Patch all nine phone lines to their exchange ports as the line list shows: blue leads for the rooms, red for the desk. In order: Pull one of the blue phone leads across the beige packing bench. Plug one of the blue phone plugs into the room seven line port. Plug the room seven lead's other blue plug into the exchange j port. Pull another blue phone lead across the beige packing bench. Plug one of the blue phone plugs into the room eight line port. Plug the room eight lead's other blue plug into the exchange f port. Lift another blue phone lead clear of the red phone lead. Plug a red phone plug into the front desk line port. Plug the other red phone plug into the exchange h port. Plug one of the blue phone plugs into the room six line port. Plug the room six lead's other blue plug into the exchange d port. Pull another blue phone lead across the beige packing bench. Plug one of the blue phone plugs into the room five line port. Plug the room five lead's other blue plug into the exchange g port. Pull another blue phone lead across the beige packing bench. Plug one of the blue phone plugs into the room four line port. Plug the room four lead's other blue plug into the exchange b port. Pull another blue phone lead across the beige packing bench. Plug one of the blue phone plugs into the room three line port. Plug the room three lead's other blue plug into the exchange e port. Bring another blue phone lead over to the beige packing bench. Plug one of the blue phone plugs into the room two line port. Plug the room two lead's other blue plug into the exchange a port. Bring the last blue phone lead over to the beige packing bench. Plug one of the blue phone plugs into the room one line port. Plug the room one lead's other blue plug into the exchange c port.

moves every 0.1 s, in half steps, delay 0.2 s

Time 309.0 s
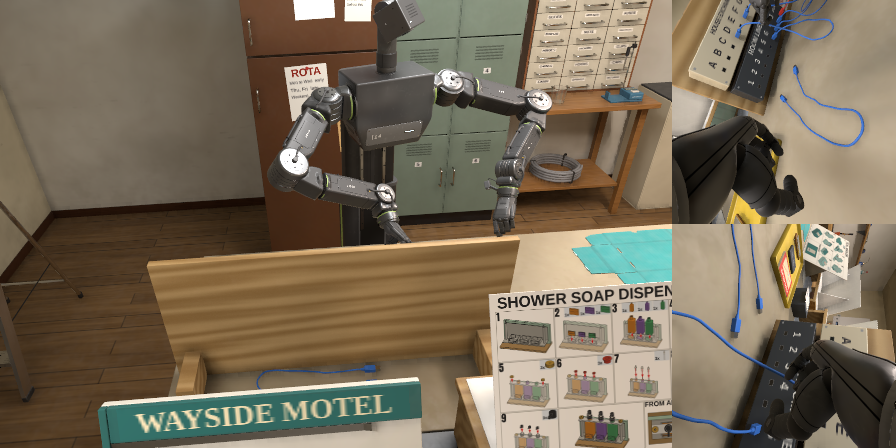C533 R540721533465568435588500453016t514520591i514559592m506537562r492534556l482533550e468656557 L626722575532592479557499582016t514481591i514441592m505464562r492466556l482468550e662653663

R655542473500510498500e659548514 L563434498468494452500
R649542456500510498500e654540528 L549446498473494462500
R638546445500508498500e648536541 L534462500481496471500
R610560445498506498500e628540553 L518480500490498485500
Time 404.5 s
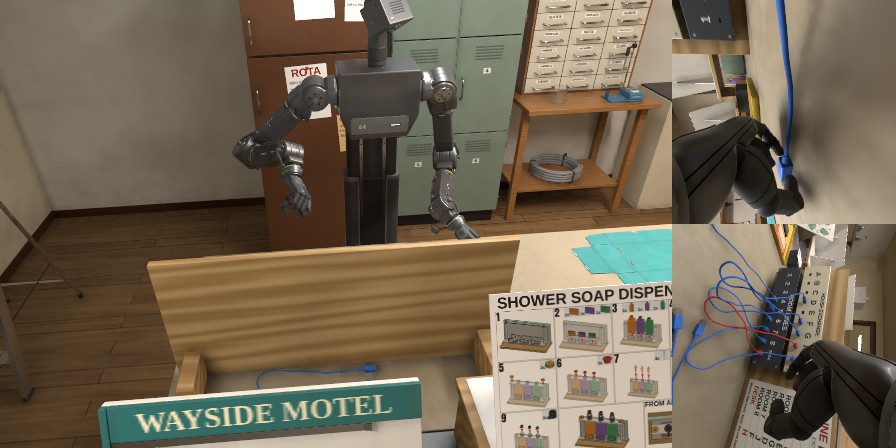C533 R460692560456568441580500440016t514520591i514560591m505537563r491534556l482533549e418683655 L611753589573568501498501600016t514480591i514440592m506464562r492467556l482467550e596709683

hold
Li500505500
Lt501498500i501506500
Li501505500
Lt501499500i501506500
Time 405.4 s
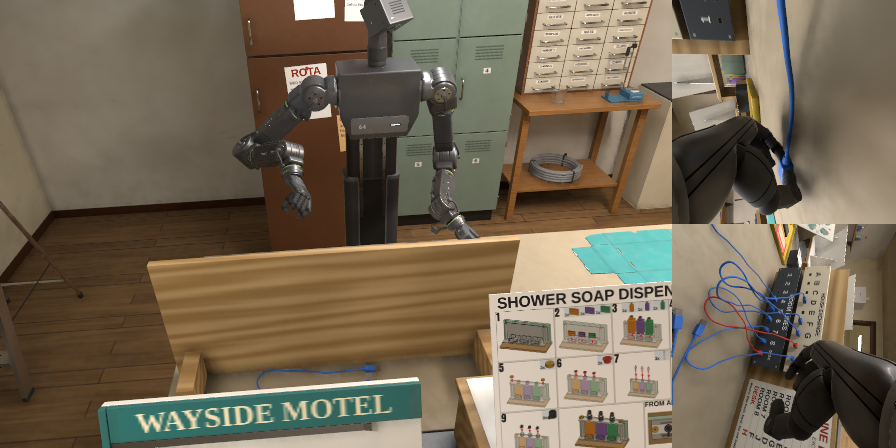C533 R460692560456568441580500440016t514520591i514560591m505537563r491534556l482533549e418683655 L611753589573568501498501600005t515475591i515450593m506464562r492467556l482467550e596709683

Lt501485492i503515490r500500497
Lt501490495i502510493m500500497l501499498
Lt501492496i502508495m500500497r500500498
Lt501493497r500500498l500500498
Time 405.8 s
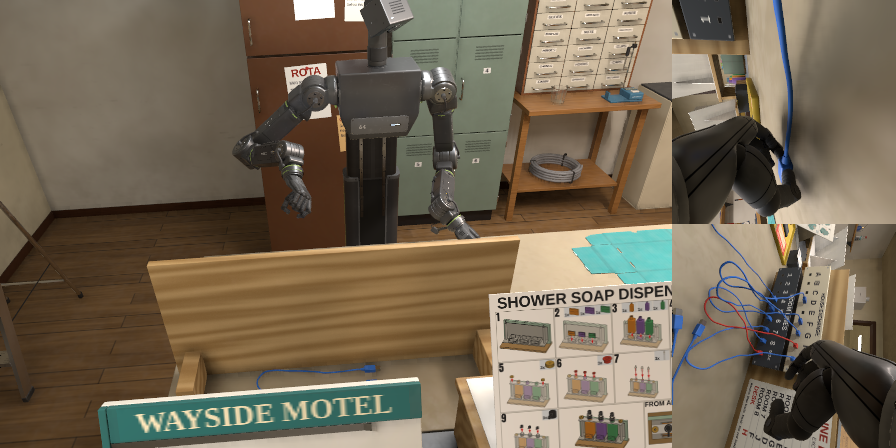C533 R460692560456568441580500440016t514520591i514560591m505537563r491534556l482533549e418683655 L611753589573568501498501600004t515474590i515451592m506463559r492467553l483467548e596709683

Lm500500497r500500498l500500498
Lt500493497r500500498
L502494502m500500497r500500498l500500498
L502484502r500500498l500499498
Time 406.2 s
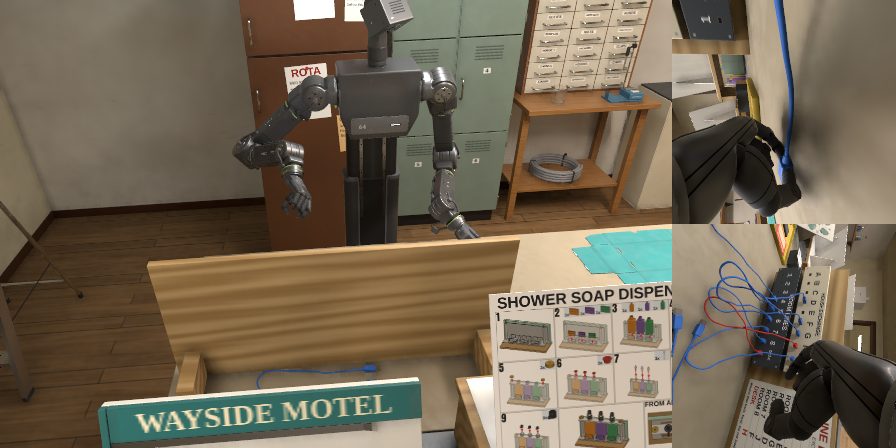C533 R460692560456568441580500440016t514520591i514560591m505537563r491534556l482533549e418683655 L611753589573568501498501600004t515474590i517451592m506463556r492467551l482467545e596709683

L497464496500506500500m500500498r500499498
L488440486500518500500
L477436473500532500500
L467452460500548500500m500499499r500499499l500499499
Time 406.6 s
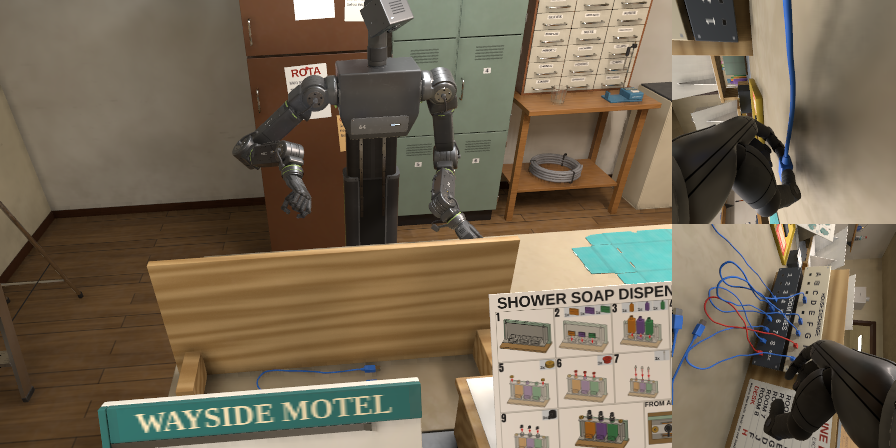C533 R460692560456568441580500440016t514520591i514560591m505537563r491534556l482533549e418683655 L611748588573568499502500600004t515474590i517451592m506463553r492466548l482466544e598709684

L462472451500558500500t501491496i500509494
L458484446500562500500t502489495i501511493
L459490444500562502500t502488494i502513492r500499499
L459492444500564502500t502486493i503514491
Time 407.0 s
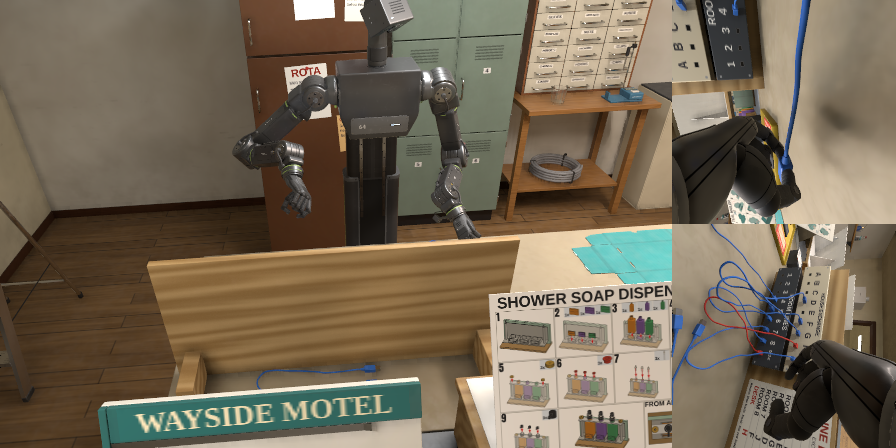C533 R460692560456568441580500440016t514520591i514560591m505537563r491534556l482533549e418683655 L604741579570568476532500595005t515474590i515451591m506462553r492465548l482465543e608707681

L459492444500564502500t502484492i504516490
L457490444500564502500t501483491i503516489
L457486440500564502500t501481490i504518489
L456482436502564502500i504517489
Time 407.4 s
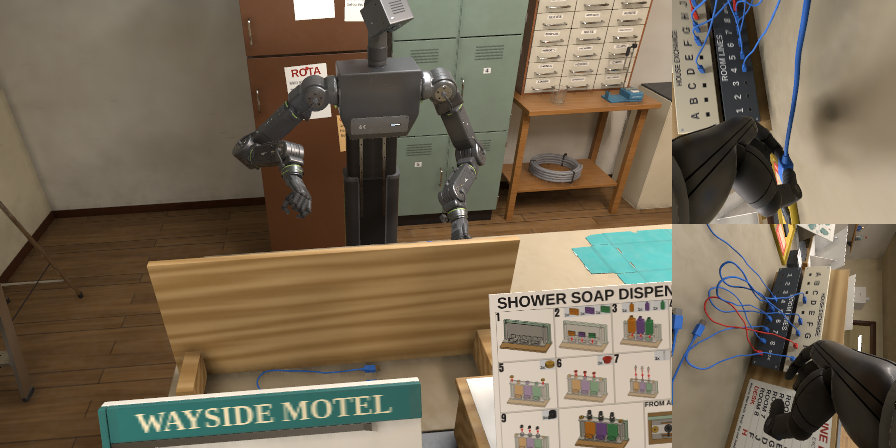C533 R460692560456568441580500440016t514520591i514560591m505537563r491534556l482533549e418683655 L596740568556568453565500576005t516474590i515451591m506462553r492464547l482465543e621702672

L452470429502564502500t501482490
L446456421502564502500t501483491i503516489
L441438412500558502500t501484492i503515491
L439418406500550502500t501485492i503514491
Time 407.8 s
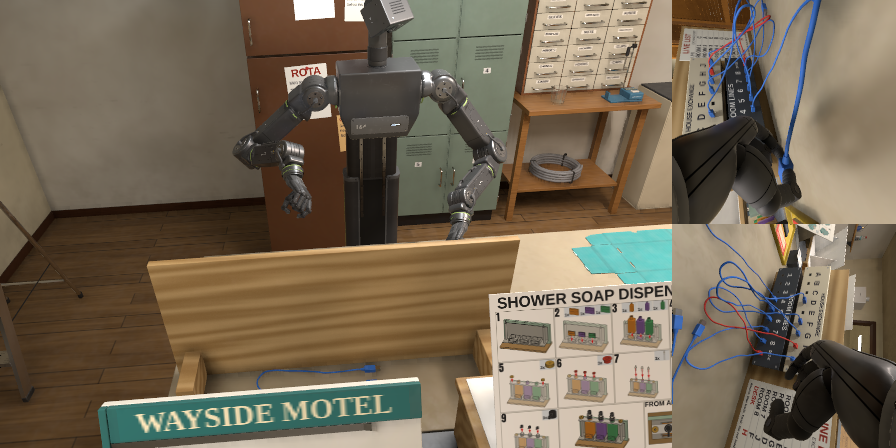C533 R460692560456568441580500440016t514520591i514560591m505537563r491534556l482533549e418683655 L586736555535568436588499547005t515474591i515451592m506462553r492464547l482465543e633692654

L438404403500540502500t501486493i502513492
L434394403502532502500t502487493
L431390405502528500500t503481489i504518487
L431388407500526500500t503478487i504520485
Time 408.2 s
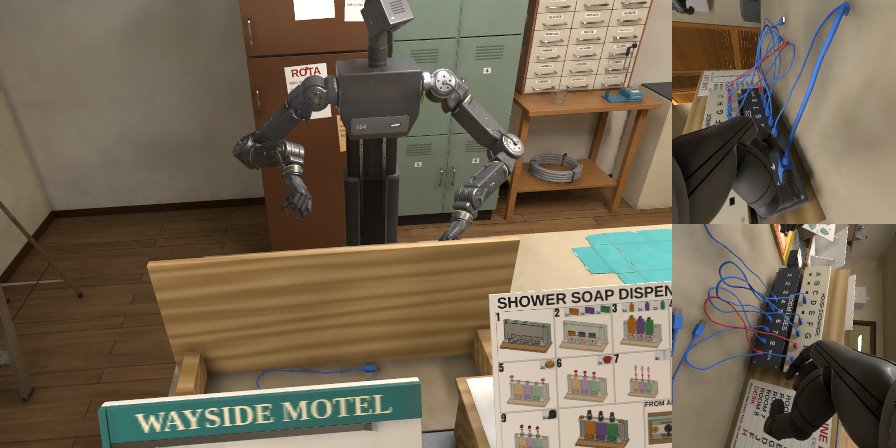C533 R460692560456568441580500440016t514520591i514560591m505537563r491534556l482533549e418683655 L575721538517568429597499523004t514474590i516452592m506462553r492464547l482465543e635680632

L437400405500522500500t503477486i504521484
L448424403500520502500
L463458407500514502500
L480490417
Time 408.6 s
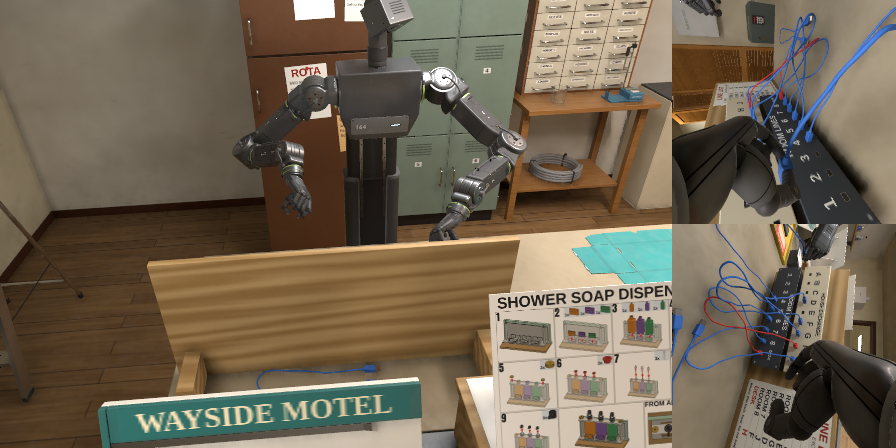C533 R460692560456568441580500440016t514520591i514560591m505537563r491534556l482533549e418683655 L564704521507569428600499509004t514474591i516452592m506462553r492464547l482465543e627670614

L494510437
L501516458
L503514476
hold
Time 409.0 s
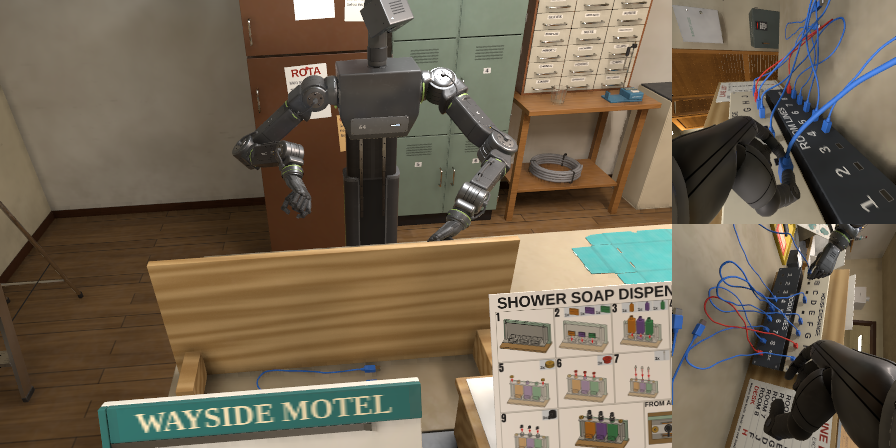C533 R460692560456568441580500440016t514520591i514560591m505537563r491534556l482533549e418683655 L561704508504569427600500505004t514474591i516452592m506462553r492464547l482465543e617667606

L500502498500500500500t503481489i504518487
Lt503486492i503514491m500499499r499499499l500500499
Lt502488494i502511493
hold
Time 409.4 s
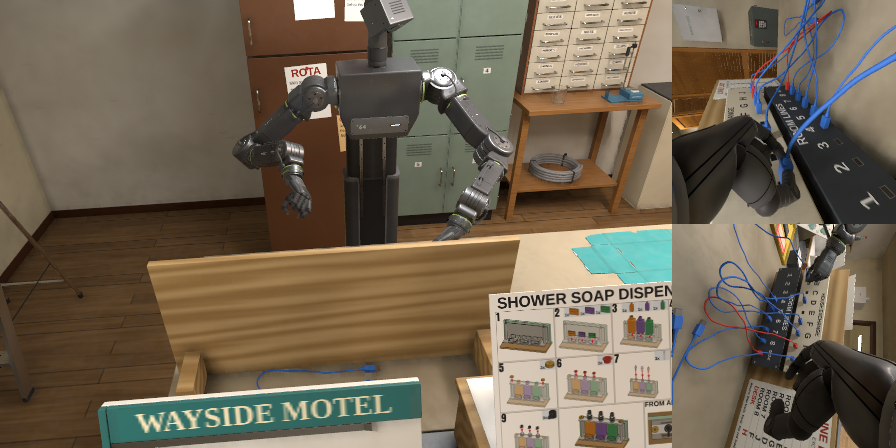C533 R460692560456568441580500440016t514520591i514560591m505537563r491534556l482533549e418683655 L561705507504569427600500505005t515474591i515452592m506462552r492464547l482465542e615668605

Ll500500501
L502498500500502502500
L502496498501504504500
L503494494503504504500
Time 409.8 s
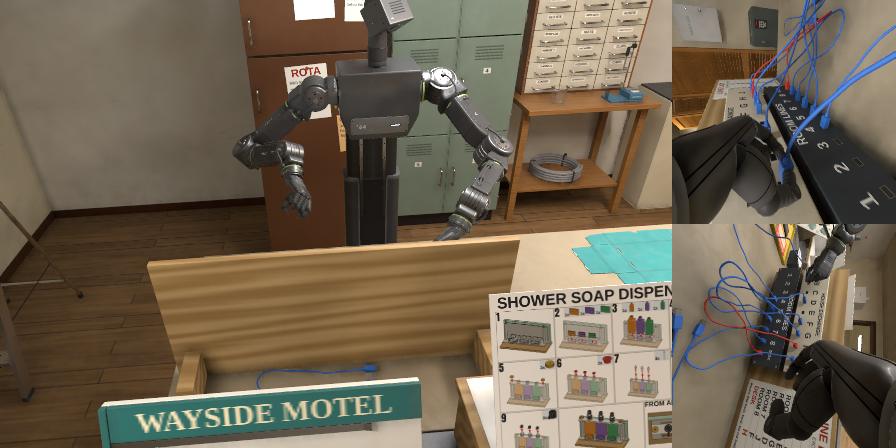C533 R460692560456568441580500440016t514520591i514560591m505537563r491534556l482533549e418683655 L561705507504569427600500505005t515474591i516452592m506461552r491464546l481465542e615668605

L503496494
L501496494
L501498494
L501498494m500501501
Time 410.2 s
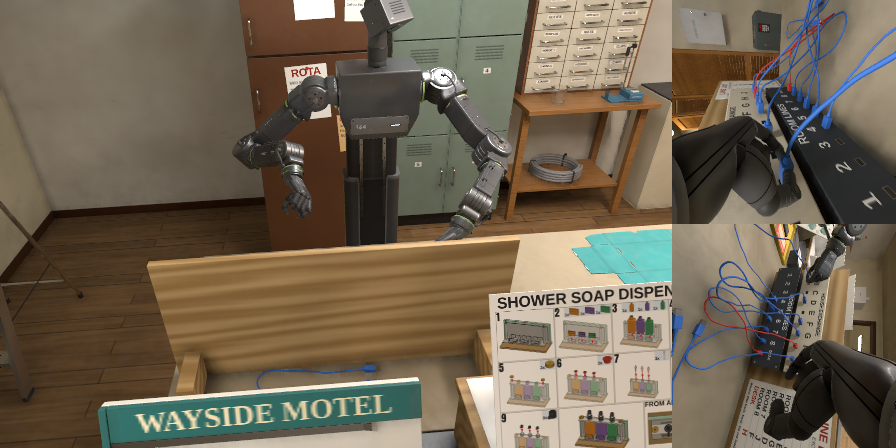C533 R460692560456568441580500440016t514520591i514560591m505537563r491534556l482533549e418683655 L561705505501570429600502503005t515474591i516452592m506461552r491463546l481465543e613667604

L503498494
L503498494
L503498494t501487494i502513493r500500501
L503500492t502485493i503515491
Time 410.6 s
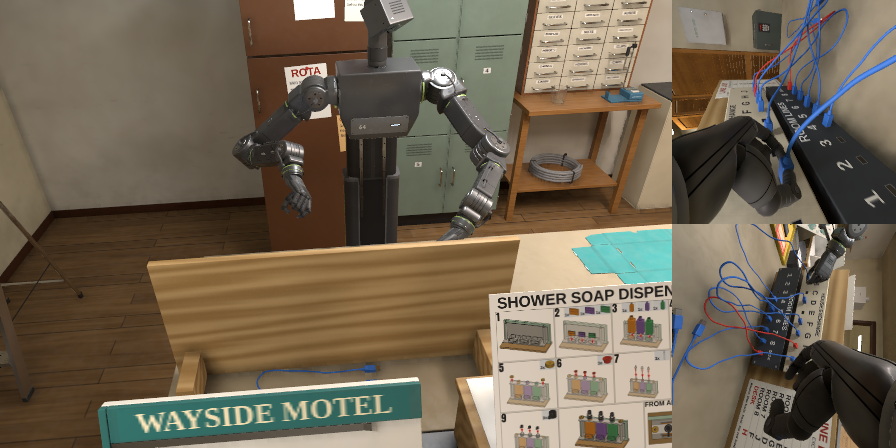C533 R460692560456568441580500440016t514520591i514560591m505537563r491534556l482533549e418683655 L561705504501570428600502503005t515474591i516451592m506462552r491463546l481465543e611667603

L501500490t501483491i503517489
L503500490t502481489i504518487
Lt502479488i505520486
Lt502477486i505521483
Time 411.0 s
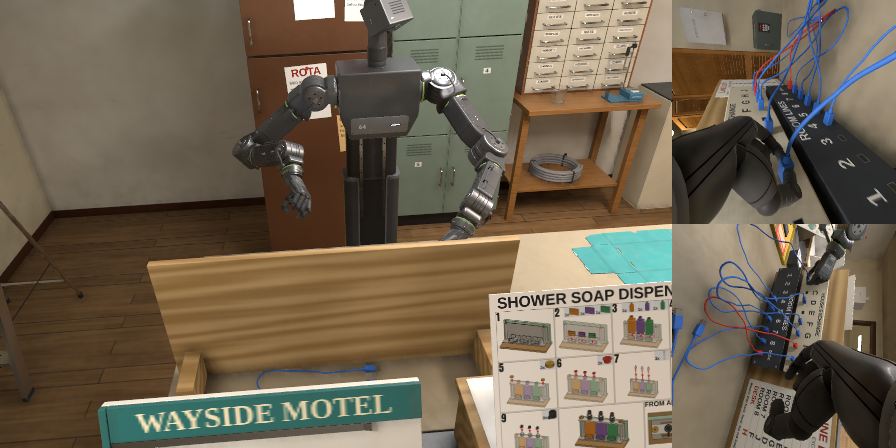C533 R460692560456568441580500440016t514520591i514560591m505537563r491534556l482533549e418683655 L561705503501570428600502503005t516474590i515451592m506462553r491464547l481465543e610667602

hold
hold
L502500498t500487494i502512493
L504500501t499500500i500501500
L503500508t500501500i500499500
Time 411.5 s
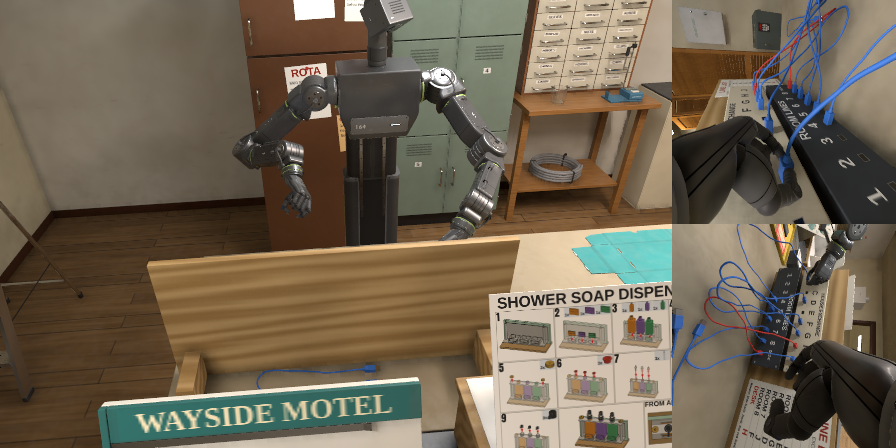C533 R460692560456568441580500440016t514520591i514560591m505537563r491534556l482533549e418683655 L561705503501570428600502503005t516474591i516451592m506462553r491464547l481465543e610667602

L502502518t500502500i498498500
L500504528t500503500i499498500
L500504534t500503500i499498500
L500500528t500503500i499498500
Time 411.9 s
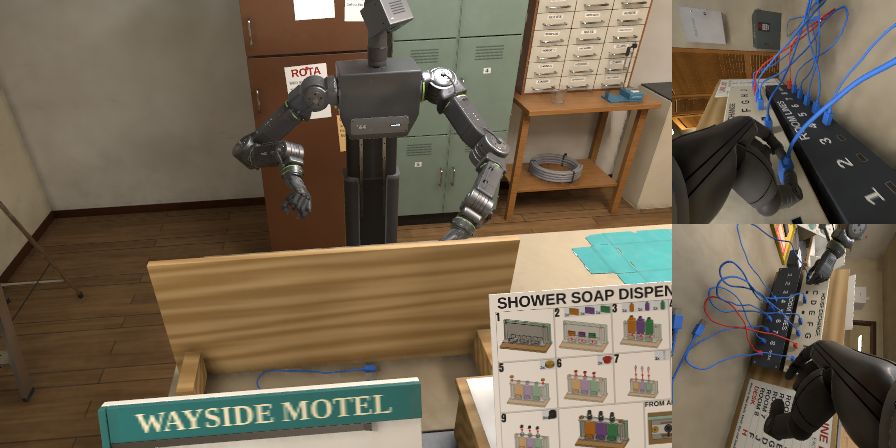C533 R460692560456568441580500440016t514520591i514560591m505537563r491534556l482533549e418683655 L562705505501570428600502504008t516476591i515449593m506462553r491464547l481465543e612668603

Lt499500500i499496499m500501504r500502502l501502502
Lt499498500i500498499m500500505r500501503l500501502
Lt499497500i501505499m500501509r500502508l501502507
Lt499495500i501505500
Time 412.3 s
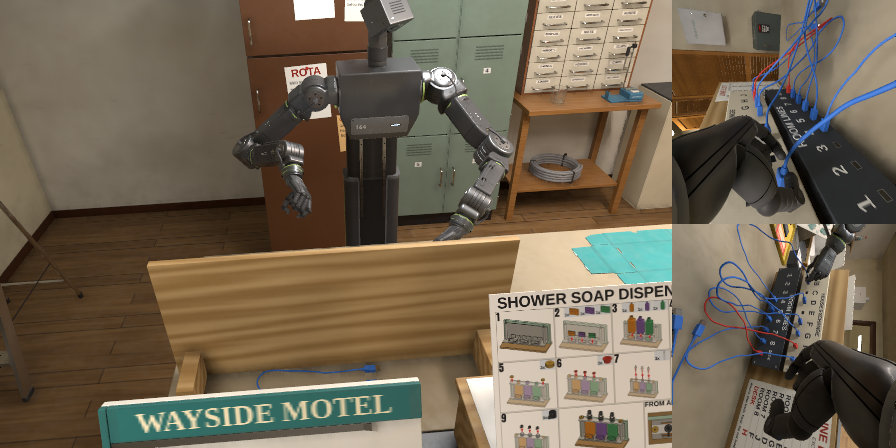C533 R460692560456568441580500440016t514520591i514560591m505537563r491534556l482533549e418683655 L562706508501570428600502504011t515478591i515446592m506463556r491465549l482466544e615668605

Lt499495500i500505500
L501498504i500503500
hold
Lt500498500
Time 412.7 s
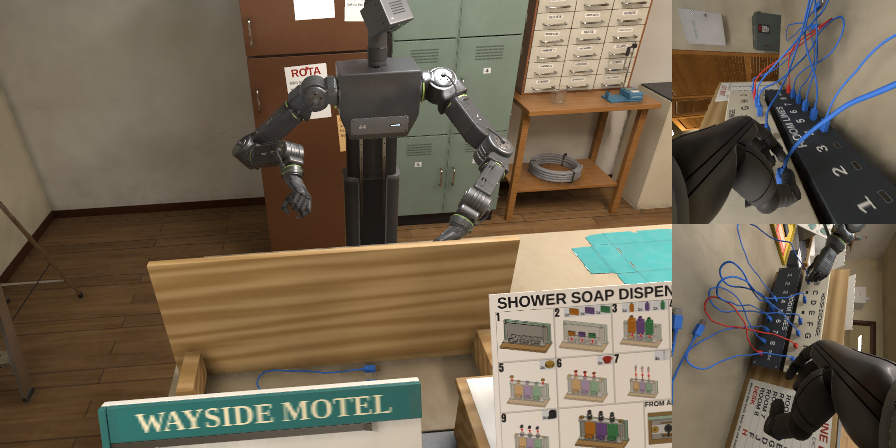C533 R460692560456568441580500440016t514520591i514560591m505537563r491534556l482533549e418683655 L562706508501570428600502503002t514473591i515451592m506464562r491466555l482467550e615668605

Lt500497500
Lt500500499i500502499
Lt501496497i501505497m500500499r500500498l500500499
L501498496t500499499i500501499m499500500r501500500l501500500
L502498488t501500500
L502498484t500498500i500502500r501500500
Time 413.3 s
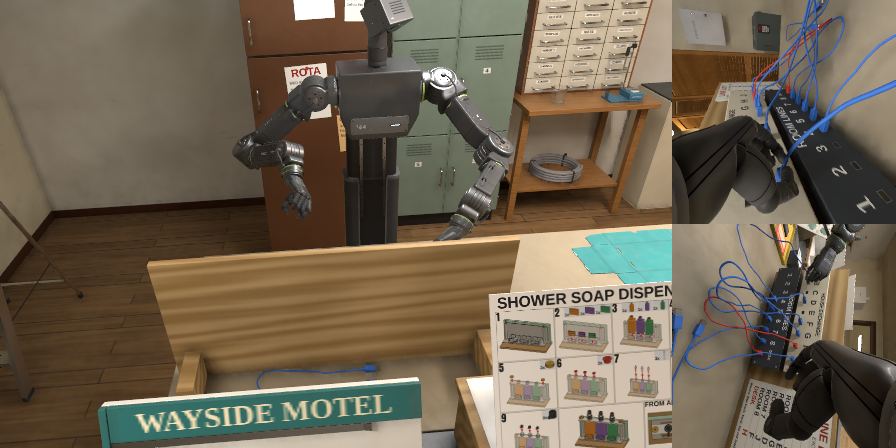C533 R460692560456568441580500440016t514520591i514560591m505537563r491534556l482533549e418683655 L562706508501570428600502503000t515470590i516454591m506464562r491466555l482467550e615668605

L503498480t500495498i501505498m500500498r500500497l500500498
L503498480i501505498m500500497
L503498478i501505498
Lt499493498i501506498m500500497r500500498l501500498
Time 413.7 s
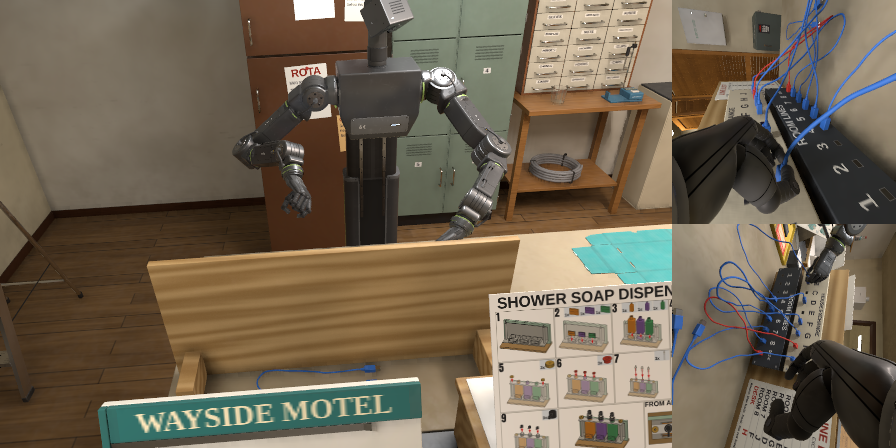C533 R460692560456568441580500440016t514520591i514560591m505537563r491534556l482533549e418683655 L561705506501570429600502503000t516470590i516454591m505464561r492466554l483467549e612668604

Lt500492497i501507497r500500498
L503500488t499491496i501508496m500500497r500500498l501500498
Li501509496r500500498l500500498
Lm500500497r500500498l500500498
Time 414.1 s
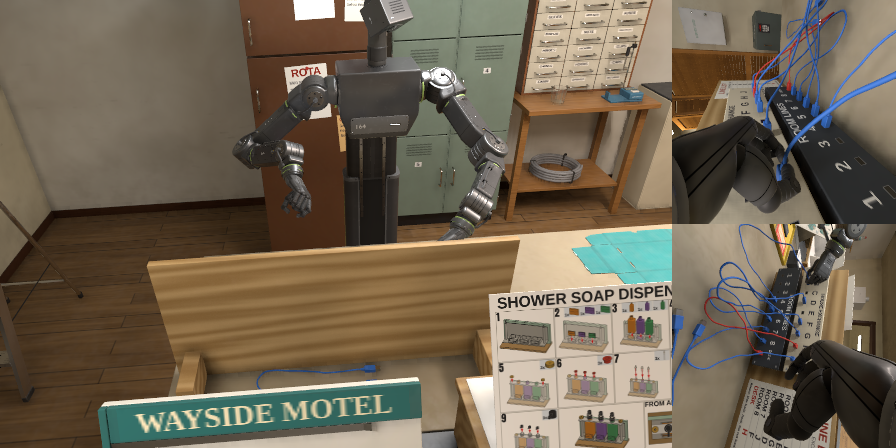C533 R460692561456568441580500440016t514520591i514560591m505537563r491534556l482533549e418683655 L561705505501570429600502503000t517470589i516454590m505464557r492466551l483467547e611668603

R498502498 L505500491
R491510495502502498500 L504500497t498494498i500504498m500500501r499500500l500500501
R475520491505504495500 L504498502t498501500i499497500m500500505r500500502
R450540484509510489500 L503492508t498506501i499492501r500500505l500500504
R424558478514514486500 L504480519t498507502i499491502l500500503
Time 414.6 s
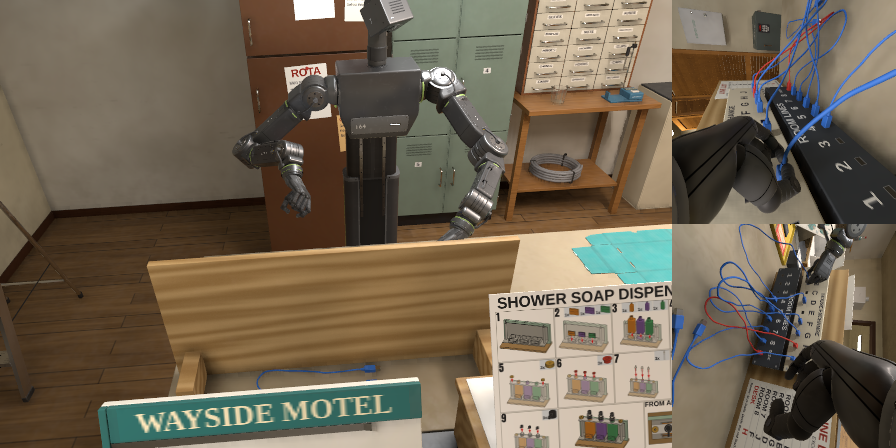C533 R459693560456569442580500440016t514520591i514560591m505537563r491534556l482533549e418683656 L561706505501570428600502503000t517470589i516454590m505464555r492466549l483467545e611668603

R404574476518518482500 L509462543500496500500t498508502i499492502m500500502l500500503e556486521
R392580474521520480500 L521448569500492500500t499504501i499496501m500500502r500500502e582480537
R389582472521522478500 L548448595500480500500t500501500i500499500m500500503
R389584472521522478500 L577456611500468500500t500502500i500498500l500500501
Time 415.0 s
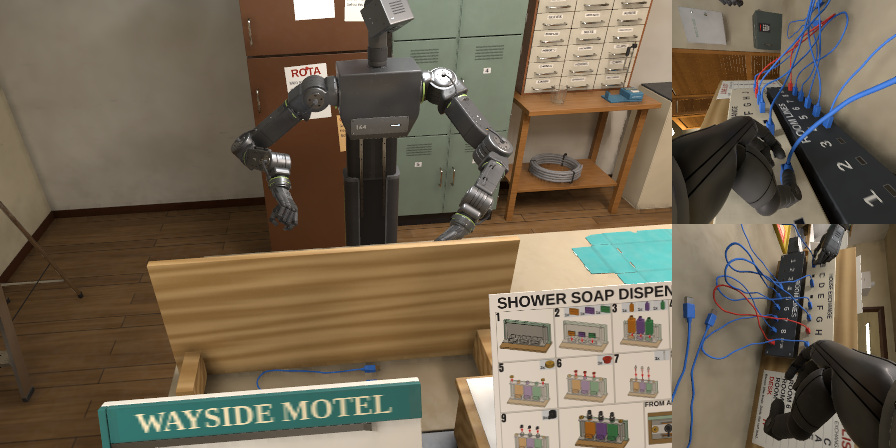C533 R446704556459578452575499433016t514520591i514560591m505537563r491534556l482533549e416680658 L562702508502570428600502505010t514477591i515445592m505464560r492466554l482467549e620666607

R389584470521522478500e502498468 L596466621500460500500t500503500i500497500
R389586470521520478500e508504457 L603474624498456500500
R399590473519518480500 L605490624498456500500
R412592477516516484500 L606508622498456498500
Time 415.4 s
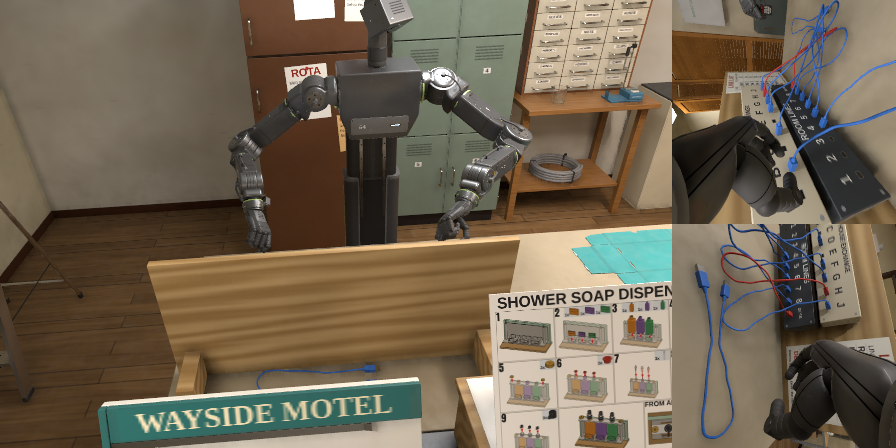C533 R427719551465588468565499424016t514520591i514560591m505537563r491534556l482533549e416679654 L575694527516569430597501523014t514479591i515442592m505464563r492466555l482467550e639664623

R438594484511512489500 L604528620500456498500
R463588489507508493500 L602544618500456498500
R484570496 L599556613500458498500
R496548499 L591558606500462498500
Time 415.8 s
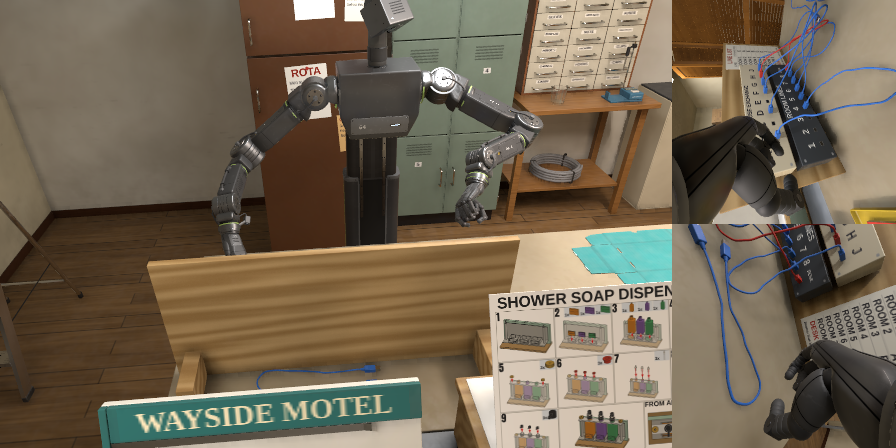C533 R412736547472594480558500419016t514520591i514560591m505537563r491534556l482533549e420683645 L594696548534568436588501548015t514480591i514441592m505464563r492466555l482467550e651662643

R500524500 L574548586500470498500
L551534563500478498500
L528520536500486498500
hold
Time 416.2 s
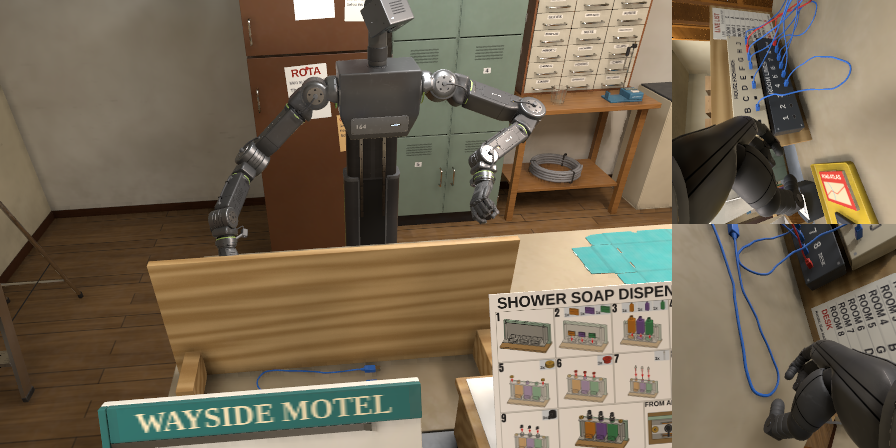C533 R411744547472594481557500418016t514520591i514560591m505537563r491534556l482533549e422685643 L609705565547568444576501565015t514480591i514441592m505464563r492466555l482467550e656657657

R500500502
L502500502
hold
hold
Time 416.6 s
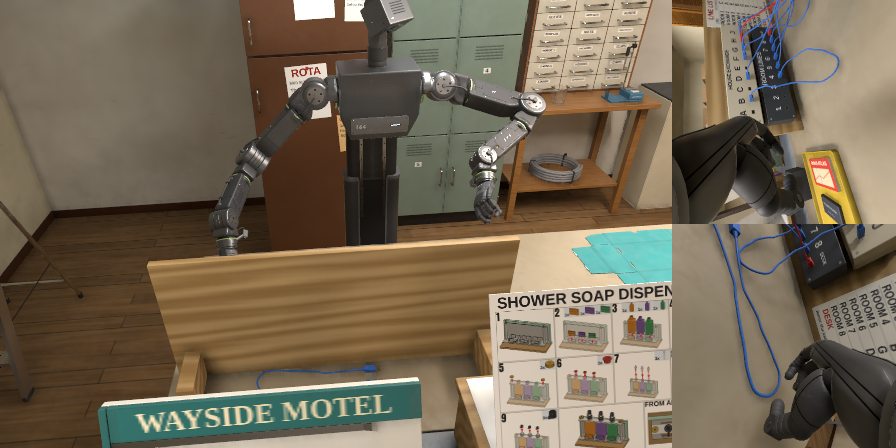C533 R411744546472594481557500418016t514520591i514560591m505537563r491534556l482533549e422685643 L611707568550568446573500568015t514480591i514441592m505464563r492466555l482467550e657656658

hold
hold
L499500504
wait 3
R502506502500498500500t500503500i500497500
R502514500500494500500t501505500i501495500
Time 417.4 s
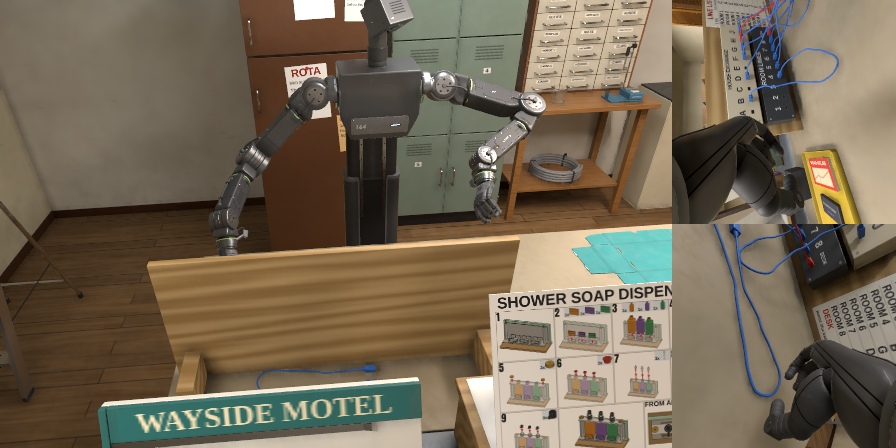C533 R411744547472594481557500418016t514520591i514560591m505537563r491534556l482533549e422685643 L611707568550568446573500568015t514480591i514441592m505464563r492466555l482467550e657656659

R502528500500490500500
R502536500500488500500t500503500i500495500
R502540502500490500500i500497500
R502536502t500501500
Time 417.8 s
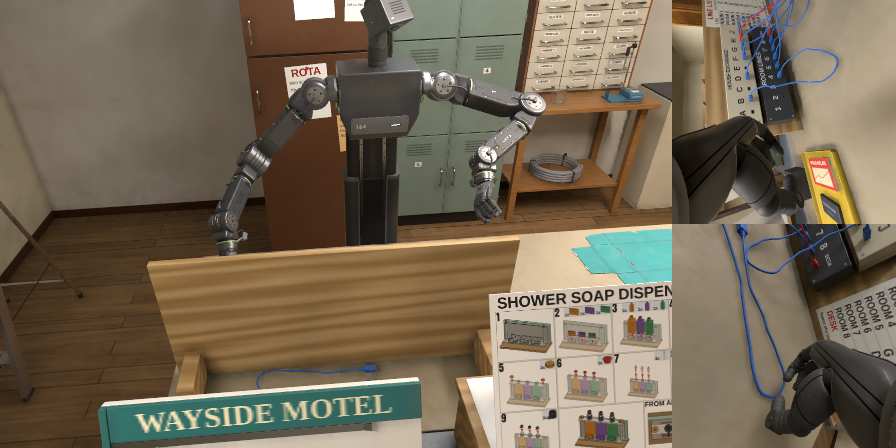C533 R411748546473594479561500421009t515524591i515555592m505537563r491534556l482533549e424686641 L611707568550568446573500568015t514480591i514441592m505464563r492466555l482467550e657656659

R502526502t500499499i501498499
R502516502t500504498i501493497m500500498r500500498l501500499
R500506502t500499500i500499500m501500500r501500500l500500501
Rt500504499i500496499m500500499r500500499l501500500
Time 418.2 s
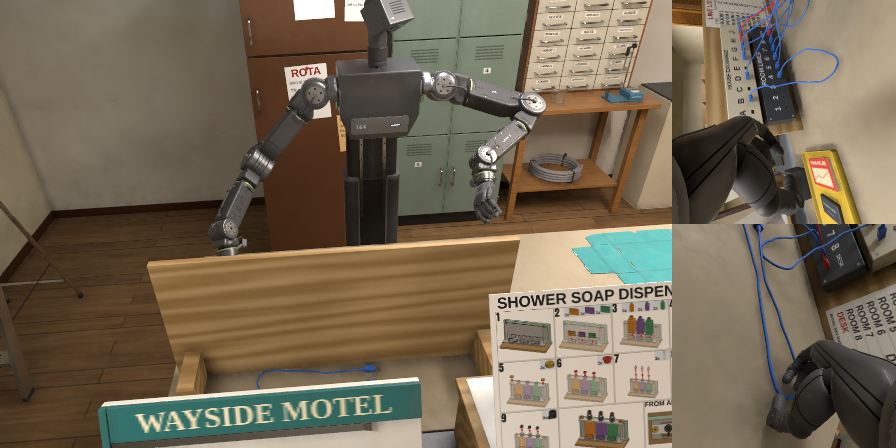C533 R412754546474594479563500423006t515525590i515552591m505537562r491534555l482533549e427688639 L611707568550568446573500568015t514480591i514441592m505464563r492466555l482467550e657656659

Rt500500501i499503501m500500501r500500501l500500501
Rt500500501
hold
Ri500502501
R500500502
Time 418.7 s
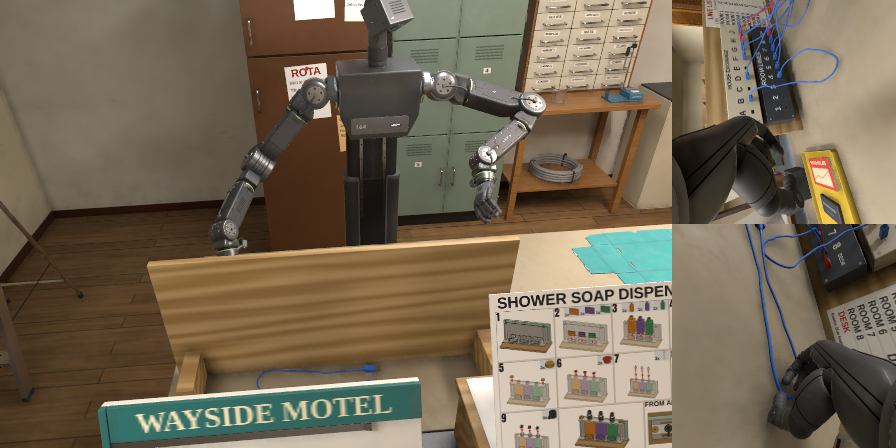C533 R411754546474594479563500423005t515527590i515552591m505537562r492533555l482533550e427688639 L611707568550568446573500568015t514480591i514441592m505464563r492466555l482467550e657656659

R500502502t500502500i500499501
Rt500505500i500496501
hold
R500504502i500495500
Rt500503500i501495500
hold
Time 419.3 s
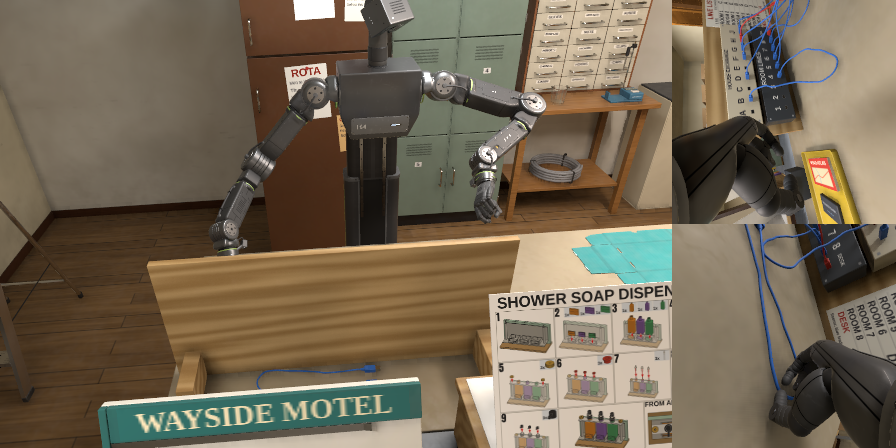C533 R412754546474594478563500423000t515531590i515549592m505537562r492533555l482533550e427688639 L611707568550568446573500568015t514480591i514441592m505464563r492466555l482467550e657656659

Rt500503500i500496500
Rt500503500i500496500
Rt500503500
Rt500504500i500496500
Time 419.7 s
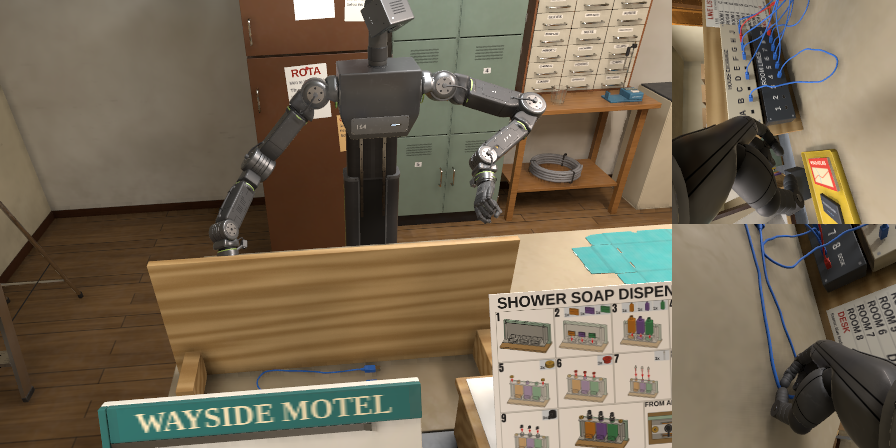C533 R412754546474594479563500423000t514533590i516545591m505537562r492533555l482533550e427688639 L611707568550568446573500568015t514480591i514441592m505464563r492466555l482467550e657656659

hold
Rt500501499i500499500
Rt502509494i502491495m500500499r500500499l500500499
R498504502t503517488i503484489m500500497r500500497l500500498
Rt505522483i505480484l501500498
Rm500500497l501500498
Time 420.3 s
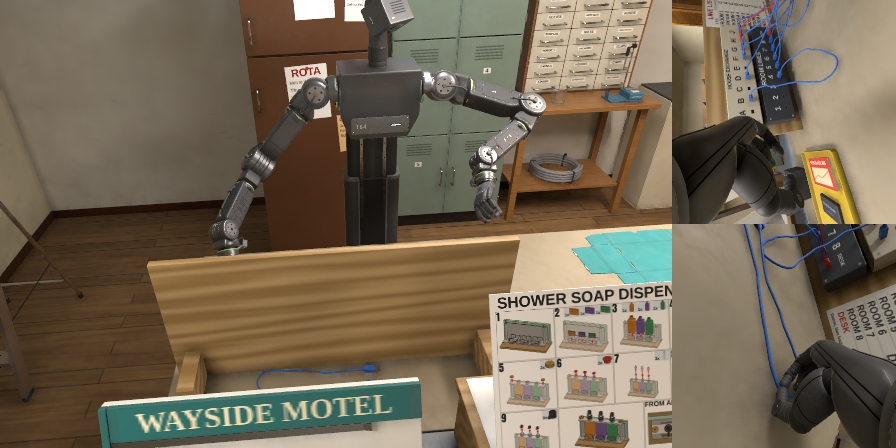C533 R412754546474594479563500423000t514534591i516544591m505537561r492533554l482533549e427688639 L611707568550568446573500568015t514480591i514441592m505464563r492466555l482467550e657656658

Rt504522483m500500497r500500498l501501498
Rr500500498
Rm500500497r500500498l500500498
Rr500500498l500500498
R500498502m500500498r500500498
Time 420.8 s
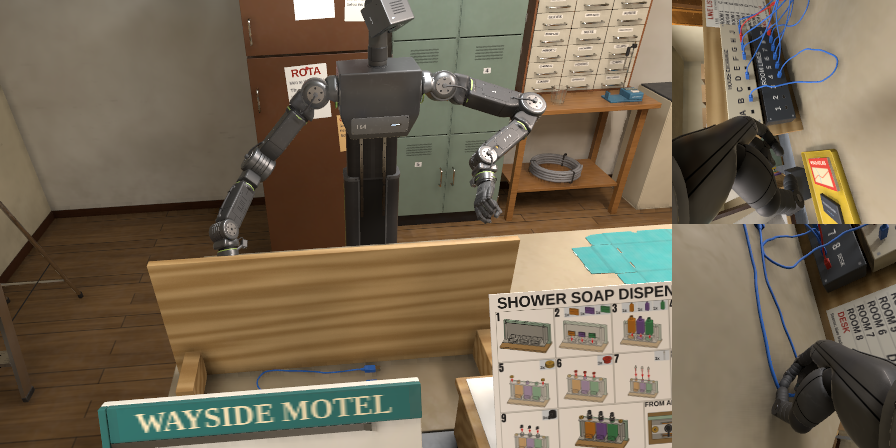C533 R412754546474594479563500423000t514534591i516544591m505537556r492533551l482534546e427688639 L611707568550568446573500568015t514480591i514441592m505464563r492466555l482467550e657656658

R500492502m500500498r500500498l500500498
R500484502r500501498
R499460504t504521484i504482485m500501498l500501498
R503436506498498498500t503517488i503485489
R512410514497498494500t502512492i502489493m500501498r500501499
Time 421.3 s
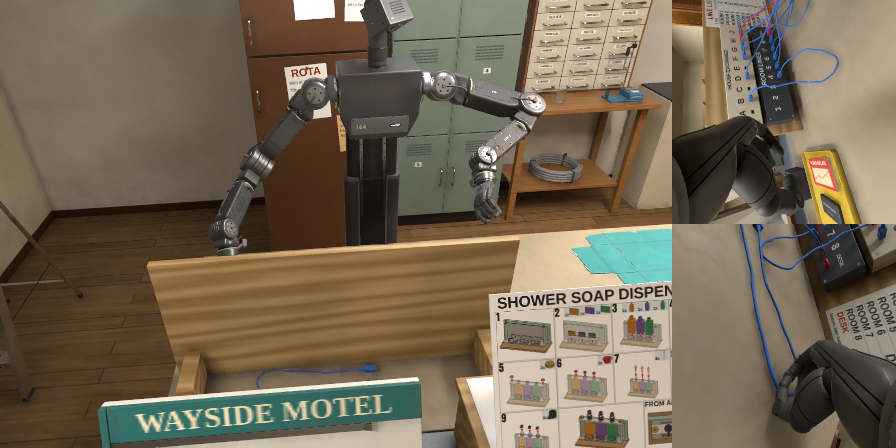C533 R411751546473594479563500423000t514534591i516544592m505537554r492534548l482534544e425687640 L611707568550568446573500568015t514480591i514441592m505464563r492466555l482467550e657656659

R520396521498496488500t503514491i503488492l500501499
R529386528498496484500t503517489i503486490
R532380532496494481500t503519487i503484488r499501499
R536378535497494479500t504520485i504482486m500500501
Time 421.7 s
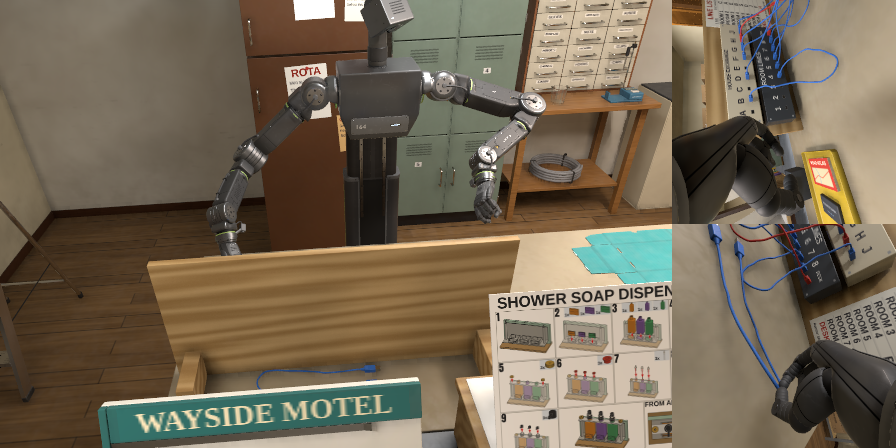C533 R414735549479595477564496424000t514534592i516544592m505538552r492535547l482535542e418682647 L611707568550568446573500568015t514480591i514441592m505464563r492466555l482467550e657656659

R536378535497494479500t505522482i505480483
R536378535497494477500t505523481i505480482r500501500
R536380535497494477500
R536380535497494477500i505480482
